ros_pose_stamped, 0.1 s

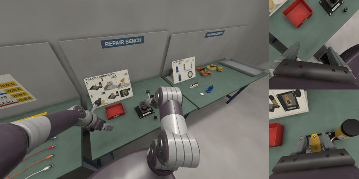R 479 -325 84, 68 2 -73, 2 -100 0, 52. L 327 26 225, 19 -34 -92, -80 -59 6, 94. Base. Camera 18 -34 735, 68 -30 -67, -40 -92 0
right_pose: {position: {x: 0.4792, y: -0.3248, z: 0.0842}, orientation: {x: -0.930, y: -0.010, z: -0.366, w: 0.004}}
right_gripper: {position: 0.0515}
left_pose: {position: {x: 0.3268, y: 0.0257, z: 0.2248}, orientation: {x: 0.877, y: -0.435, z: 0.165, w: 0.114}}
left_gripper: {position: 0.0940}
base: {forward: 0.0000, left: 0.0000, turn_left: 0.000}

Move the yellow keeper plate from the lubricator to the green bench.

right_pose: {position: {x: 0.4796, y: -0.3241, z: 0.0742}, orientation: {x: -0.930, y: -0.011, z: -0.367, w: 0.003}}
left_pose: {position: {x: 0.3270, y: 0.0255, z: 0.2247}, orientation: {x: 0.877, y: -0.435, z: 0.165, w: 0.114}}
base: {forward: 0.0001, left: 0.0000, turn_left: 0.000}
